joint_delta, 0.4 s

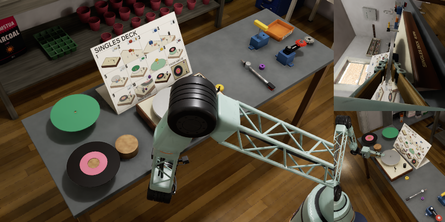R joints -50 57 118 95 -88 85, 691 258 103, 70 -71 -3, -2 2 -100, 11. Torso joints 159. Camera 0 806 1207, 52 -38 -76, -58 -81 1

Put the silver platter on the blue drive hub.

R496494502505509494510
